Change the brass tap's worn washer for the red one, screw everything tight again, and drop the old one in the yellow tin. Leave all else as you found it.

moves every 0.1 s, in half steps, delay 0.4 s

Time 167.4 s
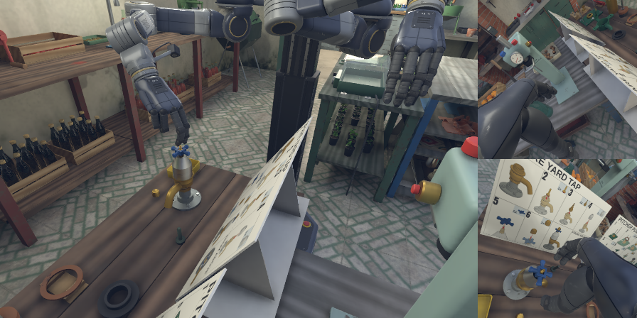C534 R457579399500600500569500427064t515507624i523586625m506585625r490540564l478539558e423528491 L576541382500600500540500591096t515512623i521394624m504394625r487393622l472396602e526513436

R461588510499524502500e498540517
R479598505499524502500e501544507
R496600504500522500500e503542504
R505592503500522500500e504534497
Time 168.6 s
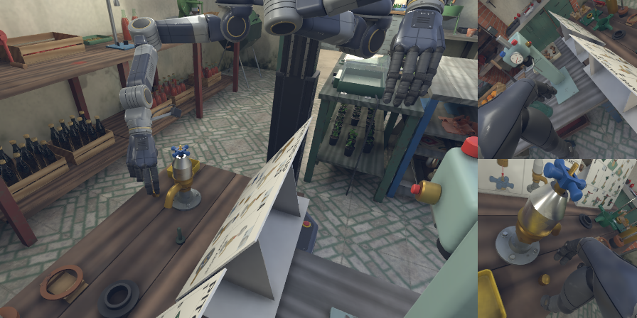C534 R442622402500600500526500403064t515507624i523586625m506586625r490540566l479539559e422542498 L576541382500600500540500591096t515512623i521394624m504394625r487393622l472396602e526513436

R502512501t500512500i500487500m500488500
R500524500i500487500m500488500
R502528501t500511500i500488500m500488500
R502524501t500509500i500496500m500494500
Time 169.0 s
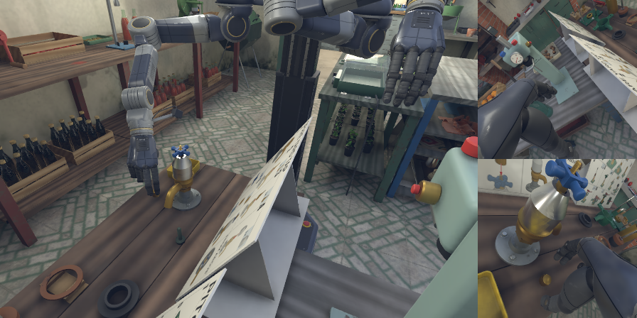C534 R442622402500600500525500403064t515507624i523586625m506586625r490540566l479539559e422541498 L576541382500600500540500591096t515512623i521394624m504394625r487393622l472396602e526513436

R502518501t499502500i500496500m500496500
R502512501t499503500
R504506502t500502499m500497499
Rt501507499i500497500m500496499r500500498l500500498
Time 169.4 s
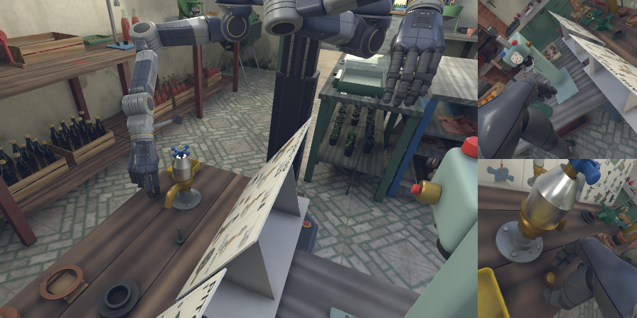C534 R442627402500600500525500403037t516520624i523571625m506572626r490540566l479539559e422545497 L576541382500600500540500591096t515512623i521394624m504394625r487393622l472396602e526513436

R502498501t500502500i500499500m500499500r500500501l500500501
Rt500505499i500498499m500498499r500500499l500500499
Rt500501500i500497500m500497500r500500501l500500501
Rt500509500i500491500m500496500
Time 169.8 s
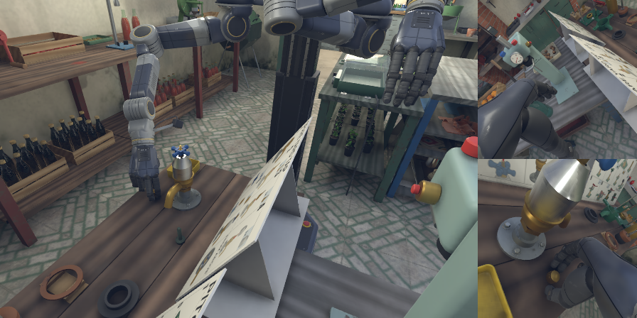C534 R442630402500600500525500403029t515524624i523569625m506568625r490540566l479539559e423547497 L576541382500600500540500591096t515512623i521394624m504394625r487393622l472396602e526513436

Rm500497501r500500501
Rt500502500i500496500m500496500
Rt500497500i500502500m500496500
Rt500500499i500499500m500498500
Rt501508498i499496499r500500499
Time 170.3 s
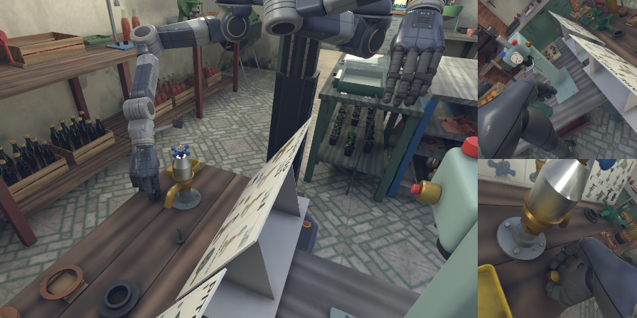C534 R442630402500600500525500403020t515529624i523564625m506564625r490540565l478539559e423547497 L576541382500600500540500591096t515512623i521394624m504394625r487393622l472396602e526513436

Rt501513497i499493498m500497498r500500497l501500497
R504496502t500508499i499495499m500499499
R504486502t500508498m500497498r500500497
R502474501500498500500t501509498i499494498r500500497l501501498e497484496
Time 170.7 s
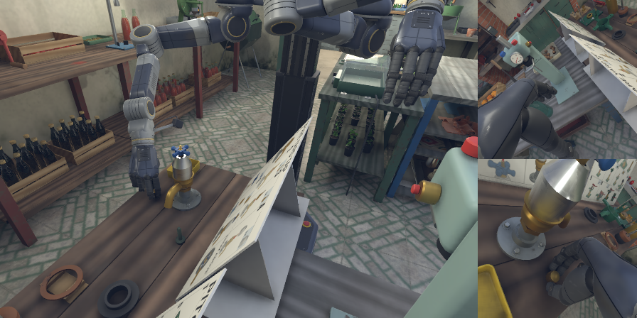C534 R442630402500600500525500403018t515529624i524563626m506561625r490540566l478539559e423547497 L576541382500600500540500591096t515512623i521394624m504394625r487393622l472396602e526513436

R497458501500488500500i499493498l501501498e497490505
R495444502500474500500m500496499r500500497l500500498e498498508
R492426503500460500500i499494498r500500497l500500498e499500502
R491410504500450500500t501510497l500500498e499490497
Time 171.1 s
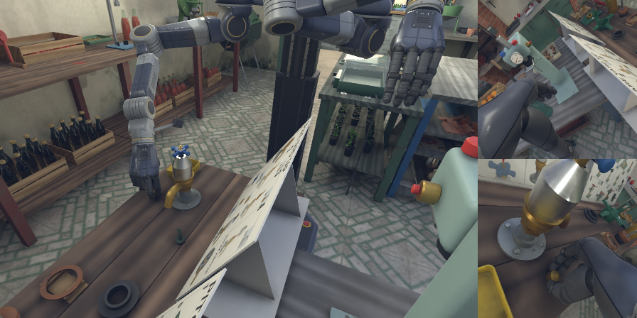C534 R442629402500600500525500403015t515532624i524562626m506561625r490540563l479539557e423547497 L576541382500600500540500591096t515512623i521394624m504394625r487393622l472396602e526513436

R496402503500448500500t501511497i499493498m500496498r500501497l500501498e500480482
R504400500500446500500t501513496m500495498l500501498e502470470
R517402497500446500500t501514496i499492498e505464455
R529404497500448500500r500501499l500501499
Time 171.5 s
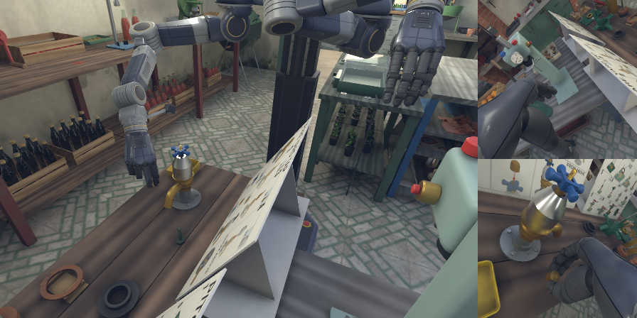C534 R440617402500600500542500409014t515532624i524561626m506561625r490540560l479540554e422544499 L576541382500600500540500591096t515512623i521394624m504394625r487393622l472396602e526513436

R544414493502448501500i498492497
R555428490503448499500r499502499
R564446488501448498500e524476431
R569464488500448500500e530480432
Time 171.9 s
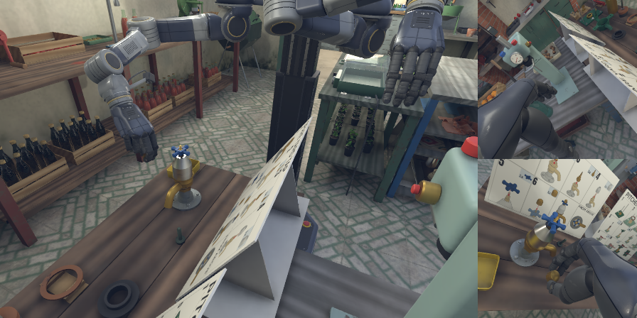C534 R442593402500600499578500437014t515532624i524561626m506561625r490541557l478541552e423536492 L576541382500600500540500591096t515512623i521394624m504394625r487393622l472396602e526513436

R565484491500448500500t502509497i499494498m499497498e534490428
R556498491500448500500
R538510495500448500500
R523518498500452500500m500497499
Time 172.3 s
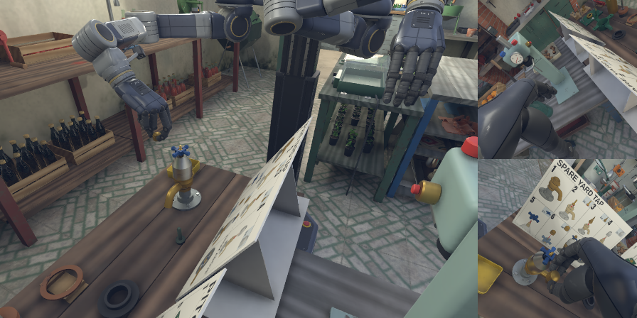C534 R454579400500600500596500473014t515532624i524561625m506561625r490543556l478542551e427531478 L576541382500600500540500591096t515512623i521394624m504394625r487393622l472396602e526513436

R512512499500470500500
hold
hold
R502502505501500503500
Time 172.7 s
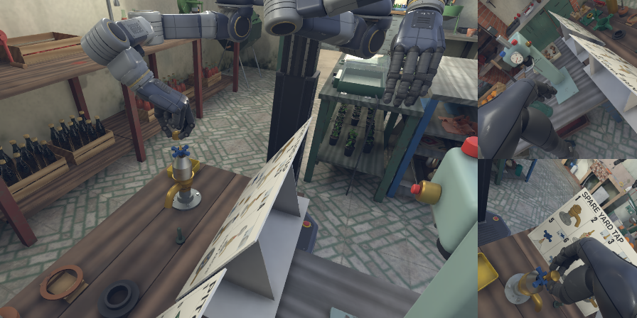C534 R463579398500600500600500508014t515532624i524561625m506561624r490543556l478542551e433531468 L576541382500600500540500591096t515512623i521394624m504394625r487393622l472396602e526513436

R500506504
R501510503
R502512501
R502510501
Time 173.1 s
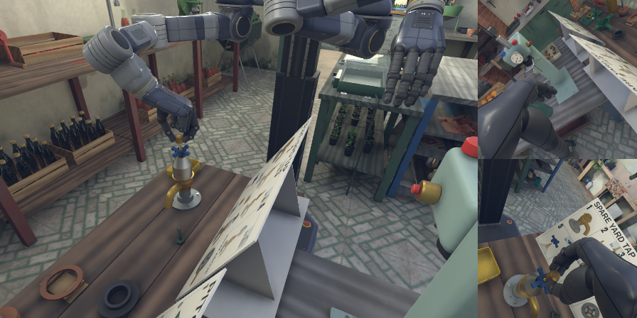C534 R465581398500600500598500521014t515532624i524561625m506561624r490543556l478542551e436532464 L576541382500600500540500591096t515512623i521394624m504394625r487393622l472396602e526513436

R501510503
R503510504e502498496
R503508504t500509498
R502504501
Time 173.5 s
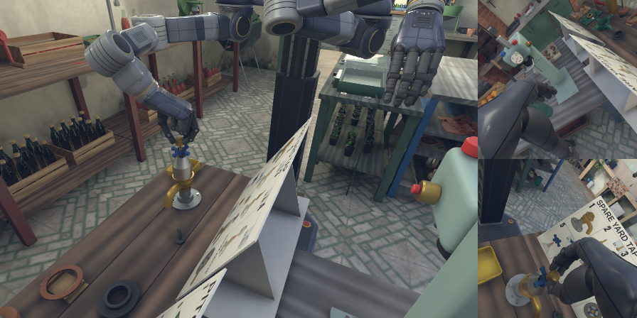C534 R464583398500600500598500521014t515532624i524561625m506561624r490543556l478542551e437533464 L576541382500600500540500591096t515512623i521394624m504394625r487393622l472396602e526513436

R501500503
hold
hold
hold
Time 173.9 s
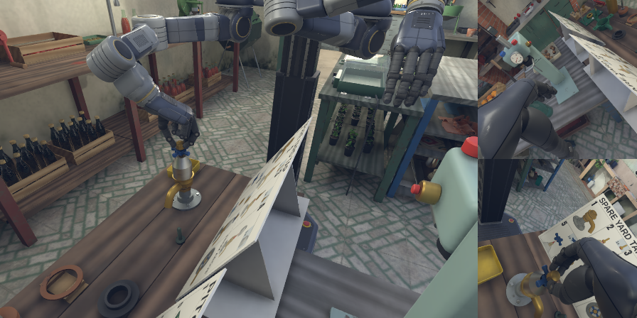C534 R465585398500600500598500521014t515532624i524561625m506561625r490543556l478542551e436534464 L576541382500600500540500591096t515512623i521394624m504394625r487393622l472396602e526514436

Re504514497
Re505528494
Re507534495
Re509536496
R502500501500516500500
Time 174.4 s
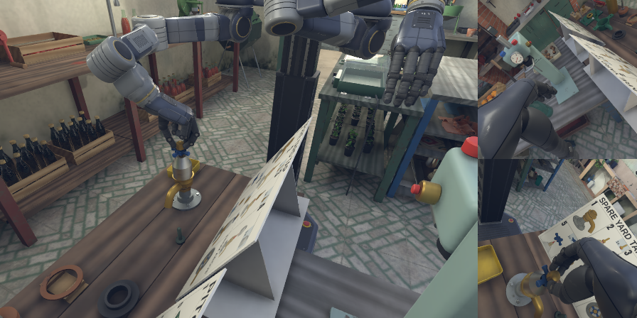C534 R465586398500600500598500521014t515532624i524561625m506561625r490543556l478542551e437535464 L576541382500600500540500591096t515512623i521394624m504394625r487393622l472396602e526513436

R502500501500558500500
R504500502499592502500t501511497i499493498e457548581
R501500503498606499500t501512496m500496499
R502500501498606499500t502514496i499492498m500495499
